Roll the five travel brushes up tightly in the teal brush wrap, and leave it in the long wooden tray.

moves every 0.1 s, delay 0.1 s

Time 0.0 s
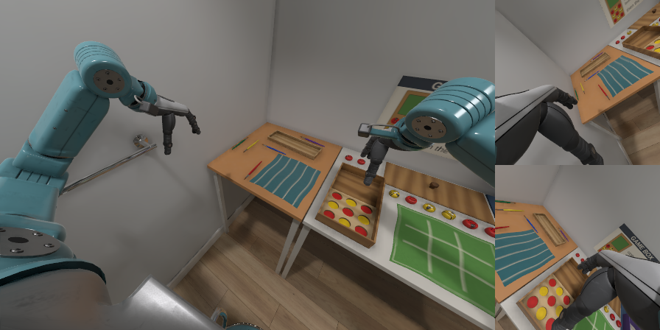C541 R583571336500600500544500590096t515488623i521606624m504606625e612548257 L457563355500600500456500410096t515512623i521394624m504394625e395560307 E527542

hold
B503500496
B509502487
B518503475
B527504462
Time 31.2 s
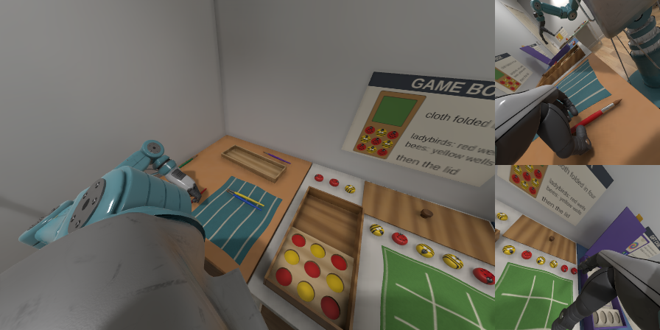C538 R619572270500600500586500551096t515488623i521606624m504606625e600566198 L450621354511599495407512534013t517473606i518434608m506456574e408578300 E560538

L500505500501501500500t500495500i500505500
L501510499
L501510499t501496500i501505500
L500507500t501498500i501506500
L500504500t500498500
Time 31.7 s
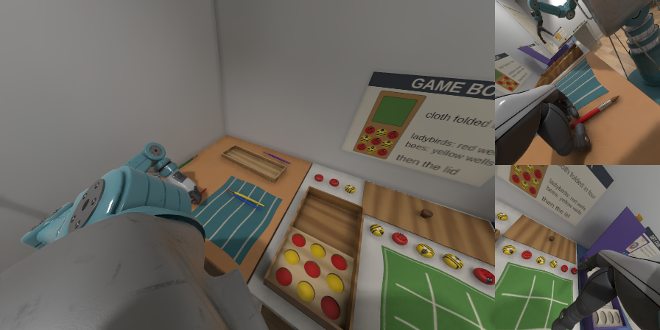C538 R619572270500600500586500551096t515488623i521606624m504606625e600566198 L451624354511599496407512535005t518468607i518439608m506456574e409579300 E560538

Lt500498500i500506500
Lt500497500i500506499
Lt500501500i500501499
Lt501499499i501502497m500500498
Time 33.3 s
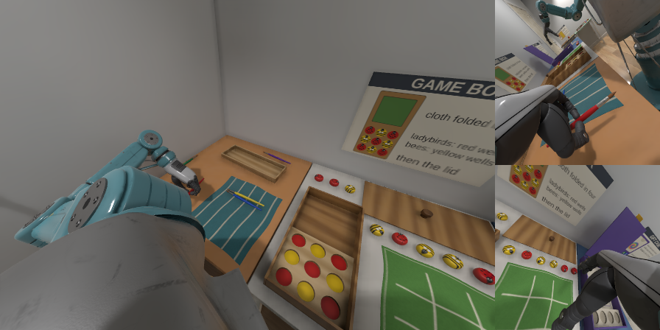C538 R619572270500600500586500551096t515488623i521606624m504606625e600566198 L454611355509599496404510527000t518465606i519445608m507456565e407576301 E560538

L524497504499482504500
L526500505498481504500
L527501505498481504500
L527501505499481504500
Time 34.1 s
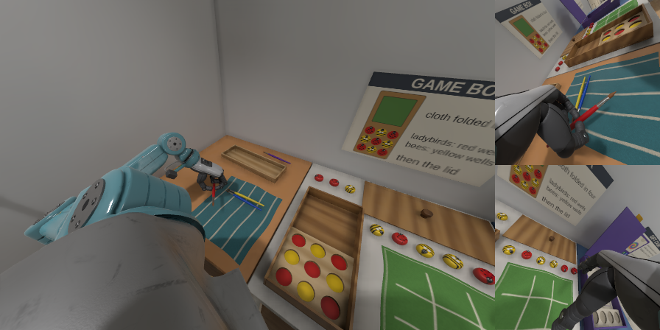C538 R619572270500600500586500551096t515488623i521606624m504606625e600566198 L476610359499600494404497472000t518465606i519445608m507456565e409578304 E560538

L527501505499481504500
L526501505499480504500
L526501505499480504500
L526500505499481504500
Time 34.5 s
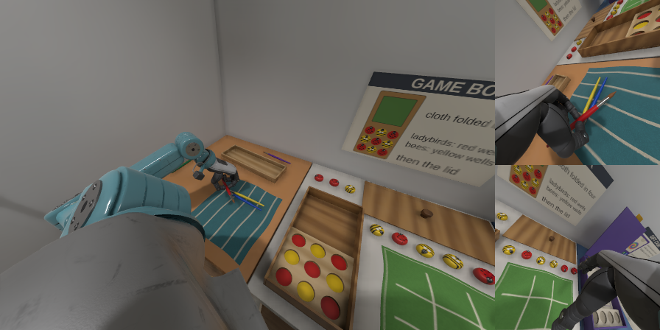C538 R619572270500600500586500551096t515488623i521606624m504606625e600566198 L487611361495600492416491447000t518465606i519445608m507456565e412578312 E560538

L526500505498481504500
L525501505498480504500
L524503505499481504500
L522507504499483504500
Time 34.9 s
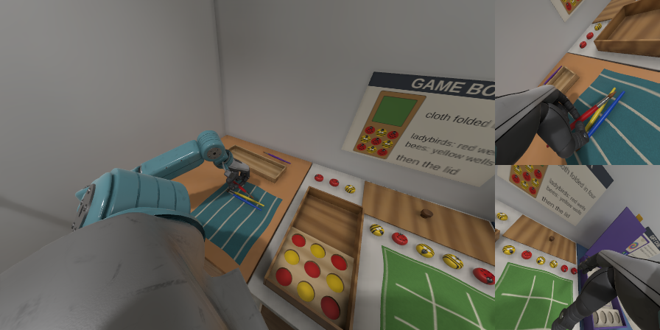C538 R619572270500600500586500551096t515488623i521606624m504606625e600566198 L497611363491599488434485426000t518465606i519445608m507456565e419576325 E560538

L518511503499486503500
L511520502500492501500
L506527501500497500500e503502501
L502523500t499498499m500499500e500502498
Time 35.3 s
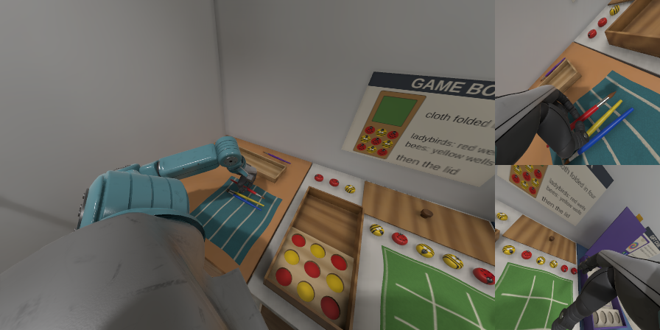C538 R619572270500600500586500551096t515488623i521606624m504606625e600566198 L502619364490598486445482418000t518465606i519445608m507456565e424575330 E560538

L500512500
hold
L500501500
hold
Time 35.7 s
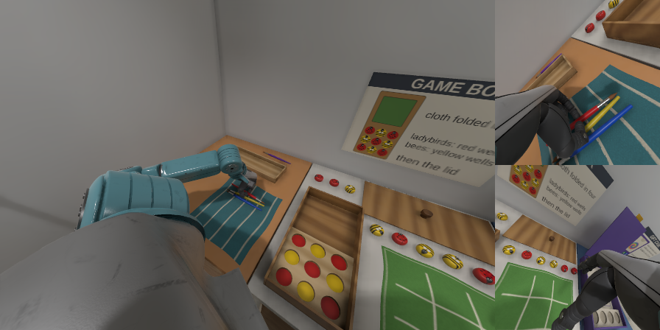C538 R619572270500600500586500551096t515488623i521606624m504606625e600566198 L503623364490598486445482418001t518465606i519445608m507455564e424576330 E560538

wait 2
Lt500499499i501502499
L500499500t501500500i500501500
Lt500501500i500499500
Lt500502500i500498500
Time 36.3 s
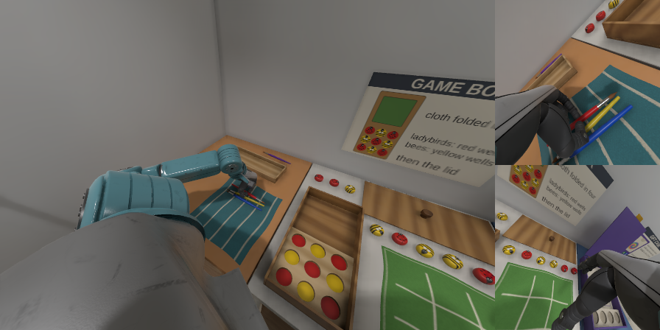C538 R619572270500600500586500551096t515488623i521606624m504606625e600566198 L503622364490598486445483418001t518466606i519444608m507455564e424576330 E560538

Lt500503501i500497500
Lt500505501i499493500m500501502
Lt499507501i498491499m500501505
Lt499504500m500501507
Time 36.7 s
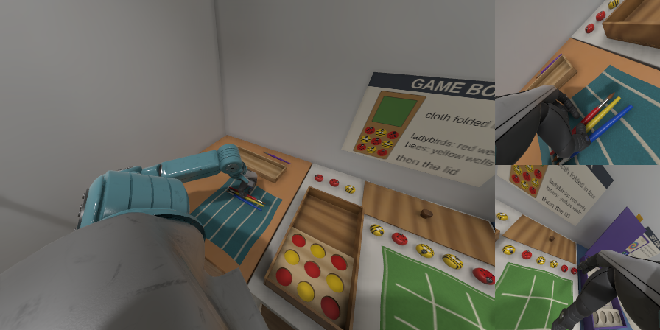C538 R619572270500600500586500551096t515488623i521606624m504606625e600566198 L503622364490598486445483418010t518472607i518437608m507456567e424576330 E560538

Lm500500506
Li500499500m500500504
L500498500
L500495500m500500502
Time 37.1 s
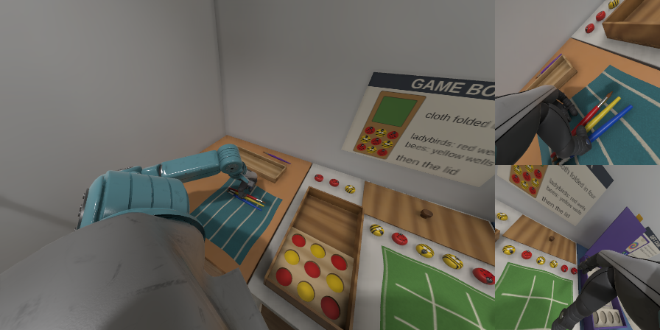C538 R619572270500600500586500551096t515488623i521606624m504606625e600566198 L503622364490598486445483418013t517473607i517433607m507457573e424576330 E560538

L501487502
L503475504
L509472515501502501500
L518481530502505502500
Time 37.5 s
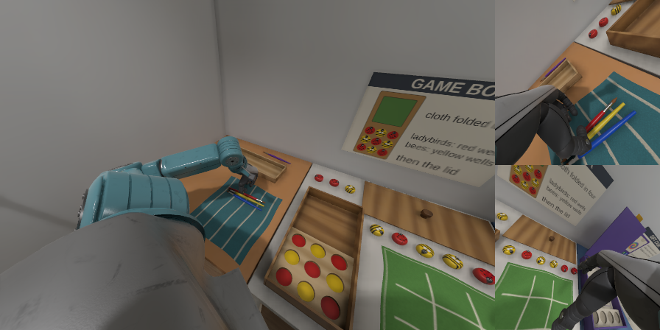C538 R619572270500600500586500551096t515488623i521606624m504606625e601566198 L504614367490599486444483419013t517473607i517433608m507457574e426572334 E560538

L524491541503506502500
L525497543504506502500e523463532
L524499540504506502500e525461529
L519499536503504501500e524477520
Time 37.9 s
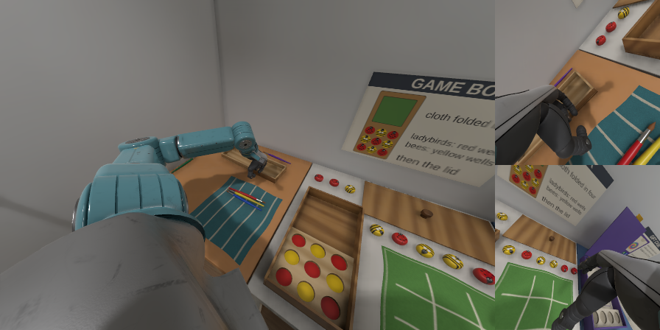C538 R619572270500600500586500551096t515488623i521606624m504606625e601566198 L514611384485598492438484423013t517473607i517433608m507457574e436557347 E560538

L516499532503503501500e523508509
L516501529503504501500e526527503
L520502534503505501500
L525501542504506502500
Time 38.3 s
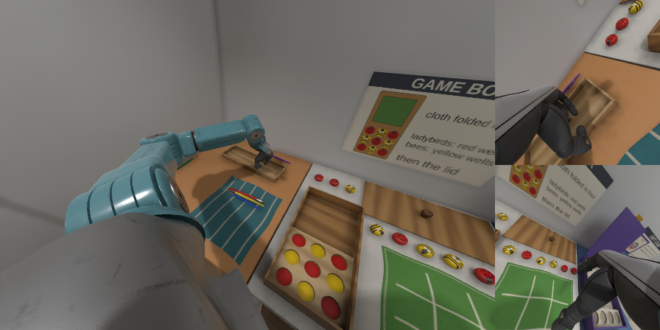C538 R619572270500600500586500551096t515488623i521606624m504606625e601566198 L521611398483598496434485426013t517473607i517433608m507457574e448565350 E560538

L528500546505507502500
L529500547505507502500
L527501546505506502500
L525502543505506503500
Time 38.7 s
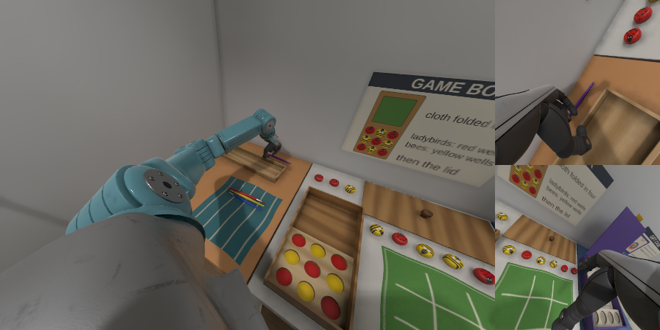C538 R619572270500600500586500551096t515488623i521606624m504606625e600566198 L532612418479598503428487432013t517473607i517433608m507457574e471569353 E560538

L521506536504506502500
L514514524503504501500
L507519513
L502514506
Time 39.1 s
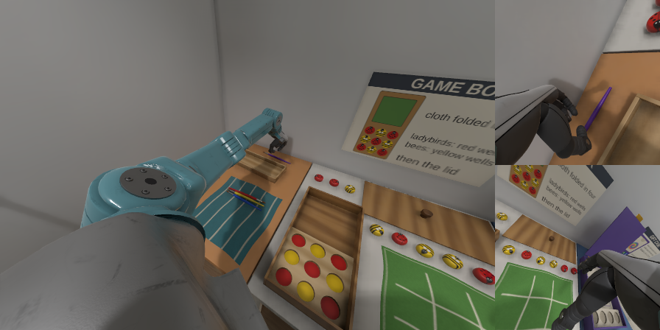C538 R619572270500600500586500551096t515488623i521606624m504606625e600566198 L539616429477597507424487436013t517473607i517433608m507457574e490563352 E560538

L501507503
hold
hold
hold
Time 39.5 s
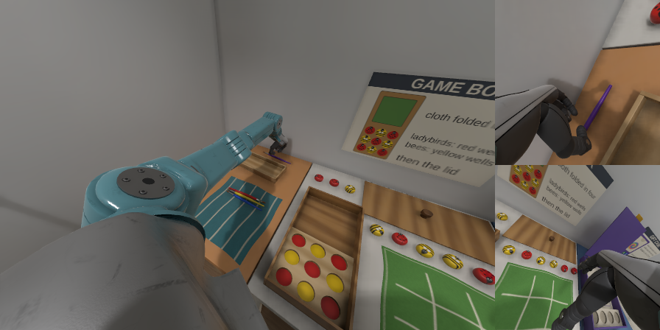C538 R619572270500600500586500551096t515488623i521606624m504606625e600566198 L539618429478597508424488436013t517473607i517433608m507457574e491563352 E560538

hold
L500507498
L501513496
L501514496
L500511498
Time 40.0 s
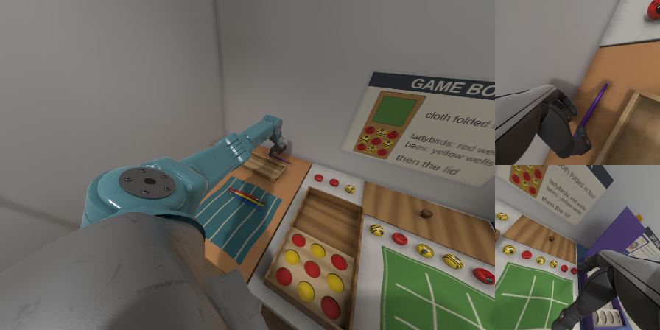C538 R619572270500600500586500551096t515488623i521606624m504606625e600566198 L539622428478597508424488436013t517473607i517433608m507457574e491565351 E560538

L500509500
L500507501
L500504500
hold
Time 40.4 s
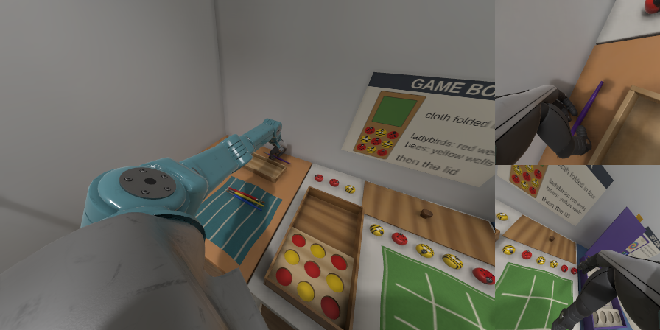C538 R619572270500600500586500551096t515488623i521606624m504606625e601566198 L539624428478597508424488436013t517473607i518434607m507457574e492565351 E560538

hold
hold
Lt500495500i500503502
Li500504501
hold
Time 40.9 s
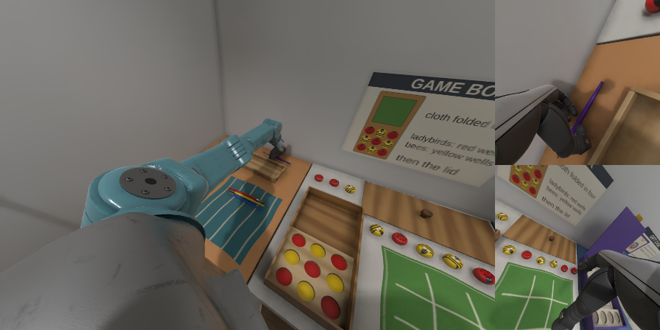C538 R619572270500600500586500551096t515488623i521606624m504606625e601566198 L539624428478597509424489436008t517470607i518437607m507457574e492565351 E560538

Lt501497500i501504501
Li500504501
Lt500498500i500504501
Lt500498499i501504500
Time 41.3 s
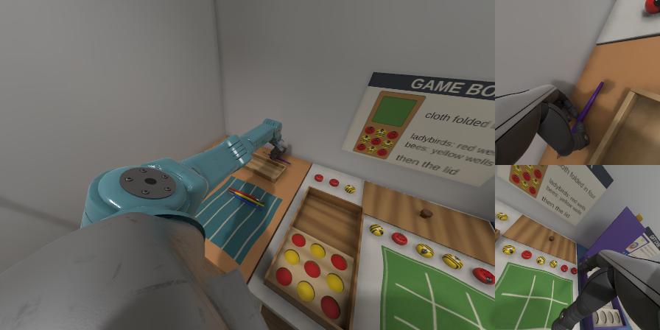C538 R619572270500600500586500551096t515488623i521606624m504606625e600566198 L539624428478597508424489436003t518467607i518441607m507457574e492566351 E560538

Lt500497499i501504500
Lt500500499i500500501
Lt500500499i500501500m500500499
Lt500498498i500502499m500500497
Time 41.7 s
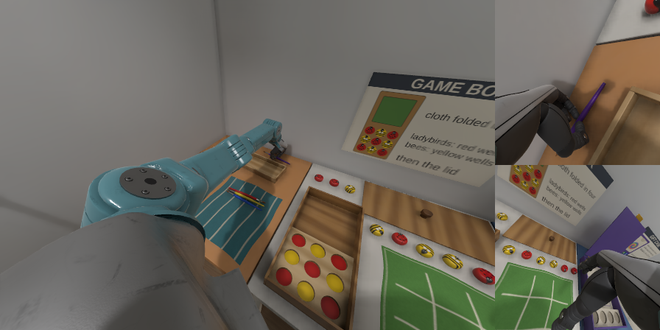C538 R619572270500600500586500551096t515488623i521606624m504606625e600566198 L539624428478597508424489436001t518466606i519443607m507457574e492565351 E560538

L499503500
Lt500497499i500503499m500500497
Lm500500497
L499502500500500501500m500500497
